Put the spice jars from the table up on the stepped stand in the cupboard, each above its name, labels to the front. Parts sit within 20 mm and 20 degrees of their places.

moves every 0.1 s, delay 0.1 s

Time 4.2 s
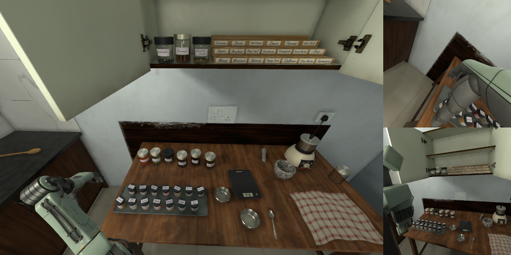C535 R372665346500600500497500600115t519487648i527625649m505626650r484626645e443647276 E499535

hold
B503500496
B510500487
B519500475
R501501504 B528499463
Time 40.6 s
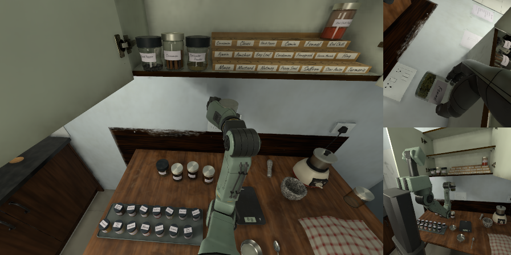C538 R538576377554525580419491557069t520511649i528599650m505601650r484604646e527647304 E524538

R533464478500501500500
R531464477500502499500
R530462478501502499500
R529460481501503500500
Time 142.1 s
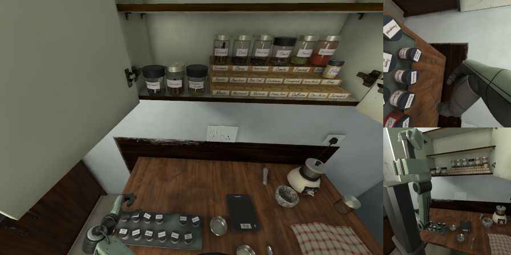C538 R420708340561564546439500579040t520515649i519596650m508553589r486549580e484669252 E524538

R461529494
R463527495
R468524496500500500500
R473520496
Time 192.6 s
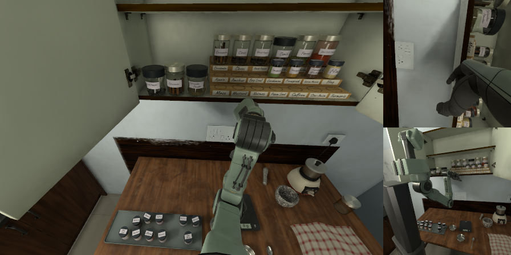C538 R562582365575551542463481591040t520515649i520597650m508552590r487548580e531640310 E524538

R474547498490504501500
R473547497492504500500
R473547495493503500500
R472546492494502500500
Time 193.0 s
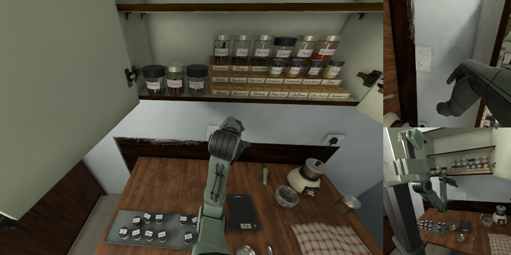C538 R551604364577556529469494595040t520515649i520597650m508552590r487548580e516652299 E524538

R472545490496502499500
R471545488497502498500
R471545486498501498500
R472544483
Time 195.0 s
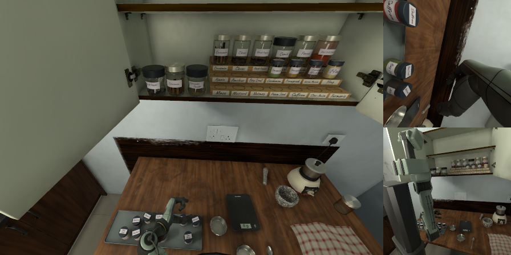C538 R494705333585544528469499595040t520515649i520597650m508552590r487548580e518670229 E524538

R485541498499500500500
R488533498
R493522499500499500500
R497510499
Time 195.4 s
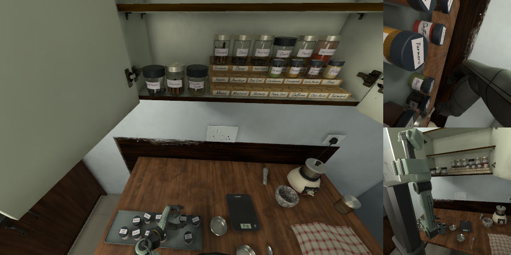C538 R487723332586542528469500595040t520515649i520597650m508552590r487548580e513671235 E524538

R500502500499500501500
hold
hold
R500505500
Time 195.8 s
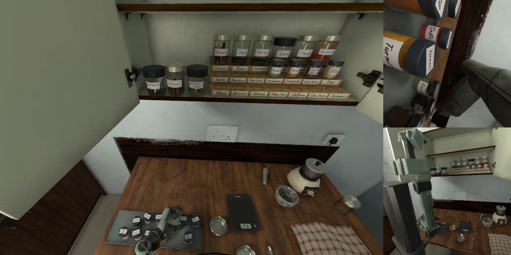C538 R486726332586543528469500595040t520515649i520597650m508552590r487548580e512671236 E524538

R500511500500501500500
R500515500
R499516500500501500500
R500515500
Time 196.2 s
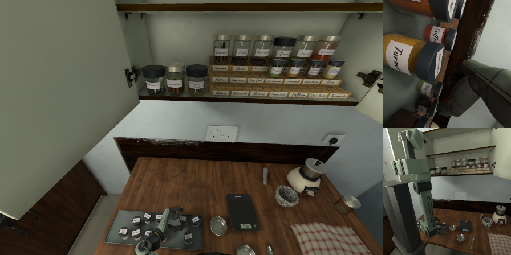C538 R486730332586543528470500595040t520515649i520597650m508552590r487548580e510671237 E524538

R500511500
hold
R500501500
hold
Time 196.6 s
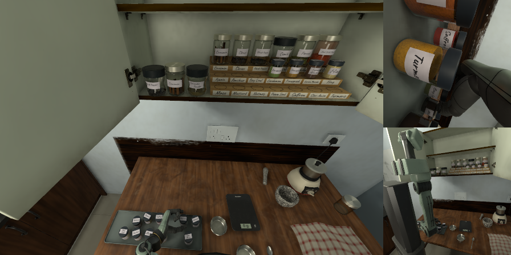C538 R486734332586543527470500595040t520515649i520597650m508552590r487548580e508671238 E524538

hold
Rt500502500i500498500
Rt500505500i500495500
Rt500509500i500492500
Rt500511500i500490500
Rt500503499i500495499
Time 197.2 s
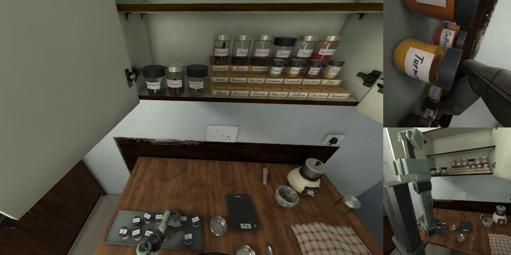C538 R486735332586543527470500595031t520522649i520590650m508552590r487548580e509671238 E524538

Rt501515497i502484497m500500497r500501497
Rt502530492i504470491m500499496r500500496
Rt504540487i506462486
Rm500500496r500500497
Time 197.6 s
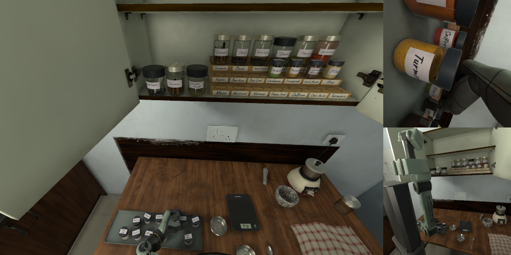C538 R486735332586543527470500595024t520526648i520585649m508552586r487548577e509671238 E524538

Rt504540487i507462486m500500496r500500497
Rt504539488i506462487m500500496r500500497
Rt503536489i499463487m500500496r500501497
Rt512537487i490463485m500500496r500501497
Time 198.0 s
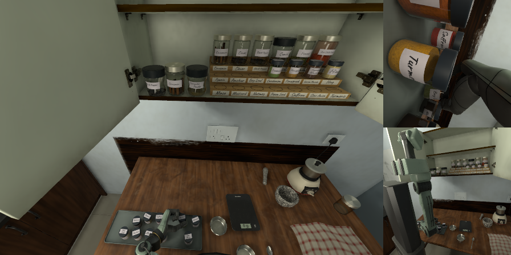C538 R486734332586543527470499595020t513528648i532584650m508552582r487548573e508671239 E524538

Rt514537488i501462486m500500496r500501497
Rt510532491i505469491m500501497r500501497
R500495500t505525494i503476494m500501497r500501497
R500488500t504519496i502482496m500501498r500501498
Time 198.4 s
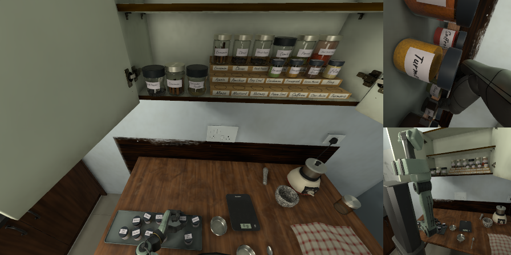C538 R486734332586543527470500595024t521526649i520586650m508553577r487550569e509671238 E524538

R500479500t501516497i502484497m500501499r500502498
R500469501t501514497i502486497
R502460503500501500500t500516497i502485497r500501500
R505454506t501520496i503481496
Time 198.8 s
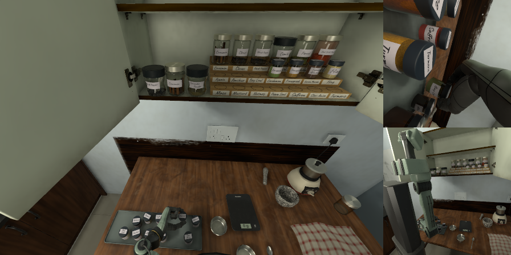C538 R486723332586543527470500595025t522525649i519586650m508554576r487552567e511671236 E524538

R509451507t500523494i503477494
R512451508500502499500t501524494
R514451509
R515451509501502499500
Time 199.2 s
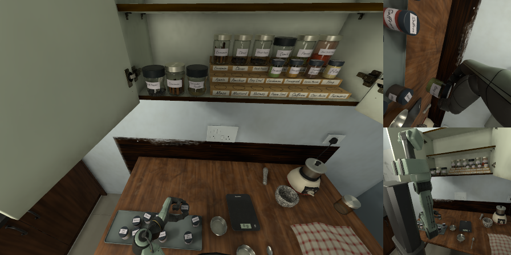C538 R491702336587543525472500596024t521526649i519586650m508554576r487552567e513671233 E524538

R516451509501502499500
R516451509501502499500
R517451509500502499500
R517451509500502499500
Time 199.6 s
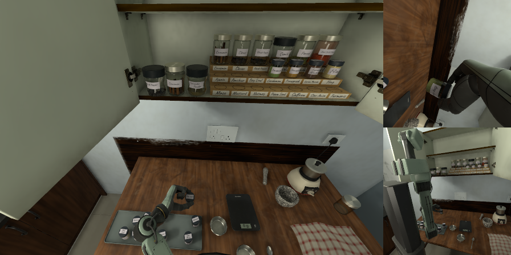C538 R498680340587543523475500597024t521526649i519586650m508554576r487552567e512671233 E524538

R517452510501503499500
R517452510
R517452509500502499500
R517452509500502499500
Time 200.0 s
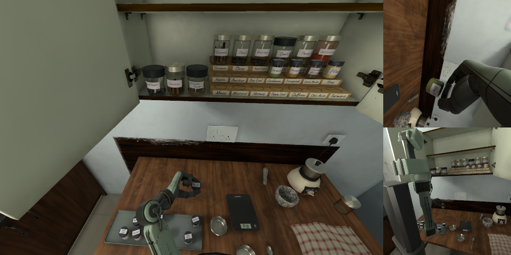C538 R506659343588543520478500597024t521526649i519586650m508554576r487552567e507671239 E524538

R517452509500502500500
R517452509500502500500t501523494i504476494
R517451510500503499500
R517451510
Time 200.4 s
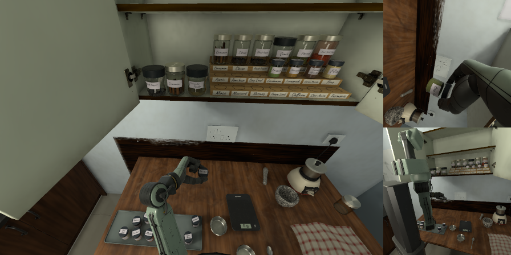C538 R513638347588543518480500598024t521526648i520586650m508554576r487552567e499670253 E524538

R517452509501502500500
R517452509501502500500
R517451509500502499500
R517451509500503499500
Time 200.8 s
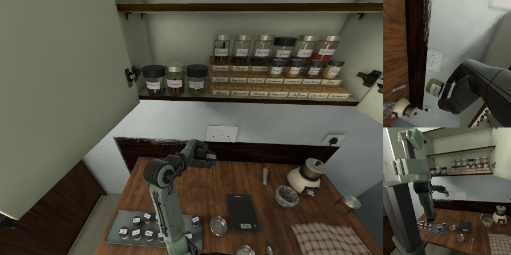C538 R521616352589543515483500599024t520526648i520586650m508554576r487552567e492665274 E524538

R517452510
R517452511500502500500
R517452510501503499500
R517452510501503499500
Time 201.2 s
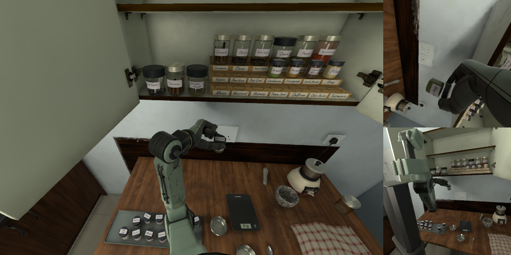C538 R528595356590543512487500599024t520526648i520586650m508554576r487552567e488652299 E524538

R517452511501502499500
R517452511501502498500
R518452512501502498500
R518453514501501498500
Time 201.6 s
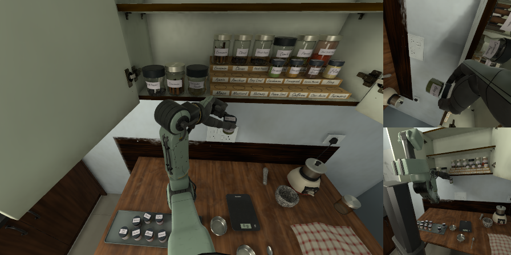C538 R536574361591541509490499600024t520526648i520586650m508554576r487552567e489634318 E524538

R517456515502501498500
R516460515t501524494
R514465514501499498500
R512472513
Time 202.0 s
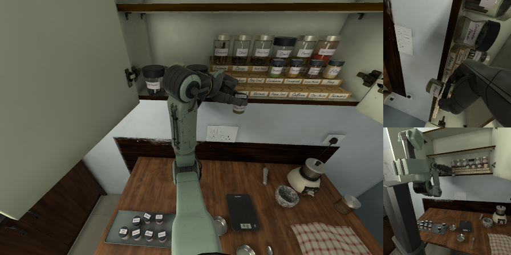C538 R543555367592539508492498600024t520526648i520586650m508554576r487552567e494616331 E524538

R508482510
R504492504
hold
hold
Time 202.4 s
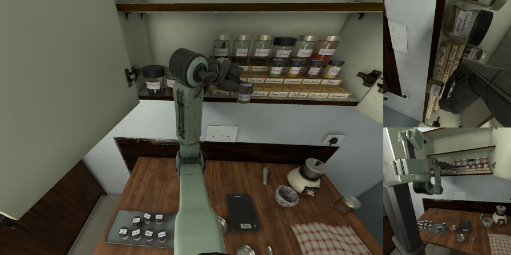C538 R546548371592538509491498600024t519526648i520586650m508554576r487552567e498608335 E524538

hold
R505490506500499500500
R511480514500498500500
R517474523500497501500
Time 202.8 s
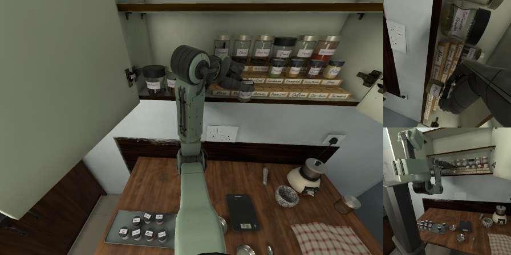C538 R548545373592538510490498599024t519526648i520586650m508554576r487552567e499607336 E524538

R521472529499495501500
R523473535499494501500
R524475539500493501500
R524480541500492501500
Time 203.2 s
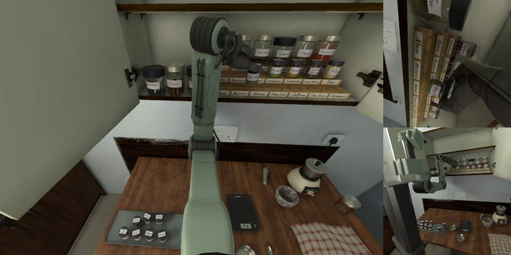C538 R556534387591540515484499599024t519526648i520586650m508554576r487552567e509593340 E524538

R523486541500492501500t503523495
R520493538501493501500
R515500532501494501500
R510508525500496500500
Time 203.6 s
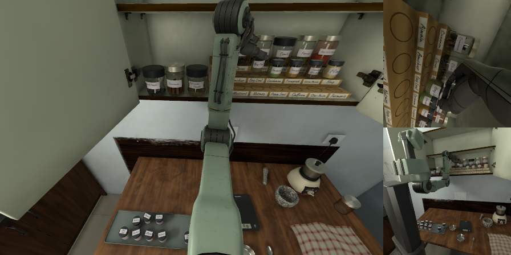C538 R566529404588542523475499597024t519526648i520586650m508554576r487552567e521584341 E524538

R507512519500497500500
R503515511
R502514504
R500509501
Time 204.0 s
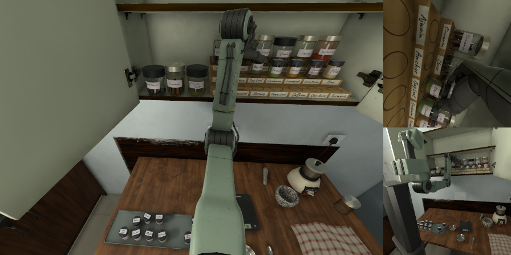C538 R568534411587542526472500596024t519526648i520586650m508554576r487552567e524586340 E524538

hold
hold
R500500500
Rt503517496i502482496
Rt501506499i501494499
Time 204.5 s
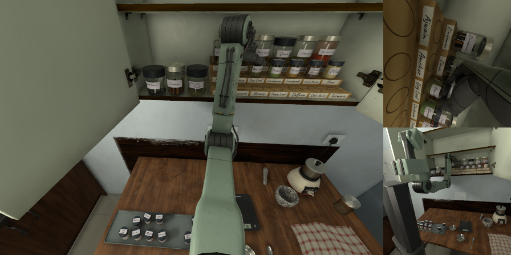C538 R569536411587542526472500596024t519526648i520586650m508554576r487552567e524588340 E524538

Rt499500500i500501500
Rt499500500
Rt500499500
Rt500499500i500501500
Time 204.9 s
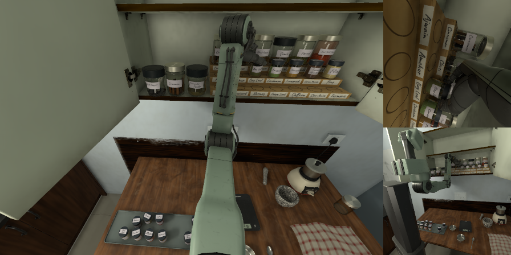C538 R569536411587542526472500596027t519524649i520588650m508554576r487552567e524588340 E524538

Rt500497500i500502500
Rt500493500i500507500m500499504r500498503
Rt500494500m500499507r500497507
Ri499504500m500500507r500497508
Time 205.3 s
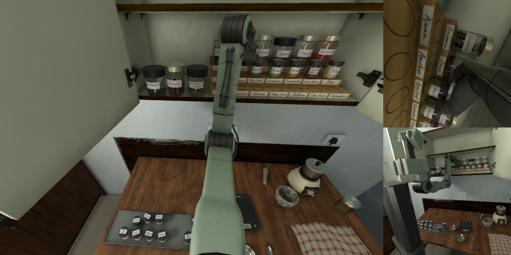C538 R569536411587542526472500596034t519520649i520593650m508553578r487551569e524588340 E524538

Rm500500507r500498507
Rm500500507r500500505
Rr500500504
hold
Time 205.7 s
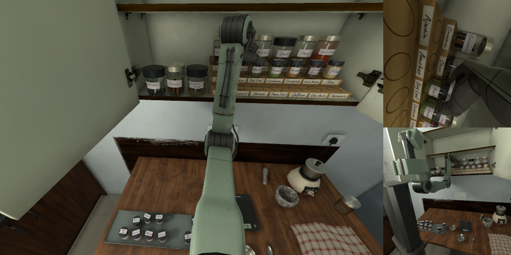C538 R569536411587542526472500596037t519517649i519595650m508553587r487548578e524588340 E524538

Rm500500501
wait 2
R493500497
R485500494500500501500
R479501489
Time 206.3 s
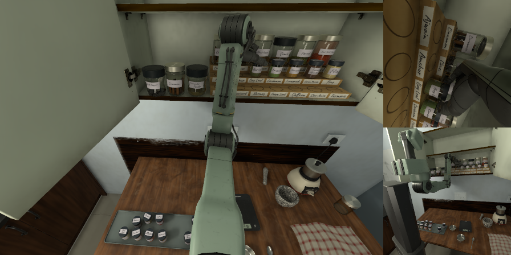C538 R567536411587542526471499596037t519517649i519595650m508553589r487548580e523588340 E524538

R476503483501500500500
R473506475502500499500
R473509466502500499500
R474514460503501500500
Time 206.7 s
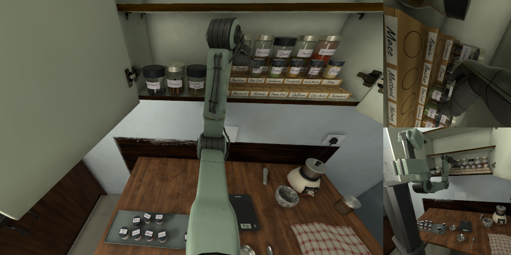C538 R557537403587541527471498596037t519517649i519595650m508553589r487548580e516593340 E524538

R475517456503501500500
R475520456503501499500
R474523458503502499500
R473526461503502500500
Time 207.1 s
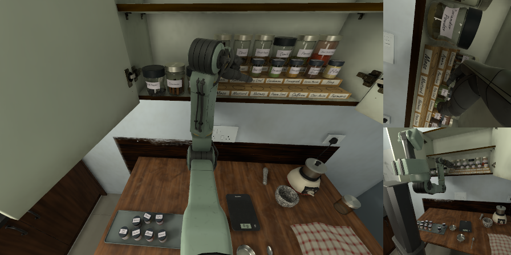C538 R546544385587539530470492595037t519517649i519595650m508553589r487548580e507605337 E524538

R471528465502502500500
R471532469
R471536473499501501500
R471540479497501502500
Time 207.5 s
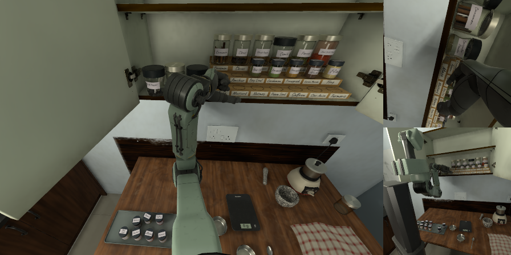C538 R534556370588537531471489595037t519517649i519595650m508553589r487548580e493620329 E524538

R472542485496500503500
R472543488496500504500
R472544490495499505500
R472544492495499505500
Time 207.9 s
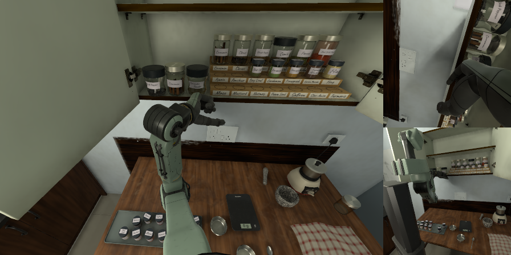C538 R521575362586541530471491595037t519517649i519595650m508553589r487548580e483635316 E524538

R473544492496499505500
R473544492496498505500
R473544492496497505500
R473544491496497505500
